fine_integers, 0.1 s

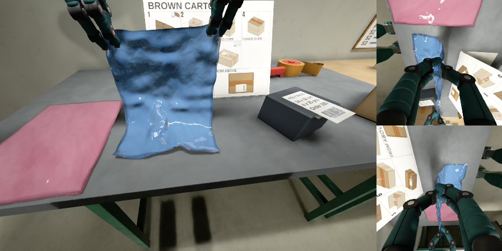R 495 -102 215, 1 14 -99, -100 0 -1, 0, tips 0 -3 145, 12 0 145, -12 4 147. L 495 99 201, 0 -13 -99, 100 0 0, 0, tips 0 2 144, 12 -3 147, -12 -3 147. Base. Head -7 40. Camera 192 -10 235, 76 -9 -65, -12 -99 0
49482,-10164,21528,-21426,21448,1493,0,0,-256,14467,1152,-43,14520,-1152,362,14670,49474,9930,20059,21484,21565,-1411,0,0,170,14402,1152,-341,14742,-1152,-270,14712,0,0,0,-1236,7048

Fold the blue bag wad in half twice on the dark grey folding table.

50976,-10147,19835,-21411,21439,1450,0,0,2108,12920,1151,-1813,13470,-1152,-1697,13447,50919,10000,18302,21445,21569,-1384,0,0,-2095,12947,1151,1821,13514,-1152,1857,13439,3,1,0,-1217,7032
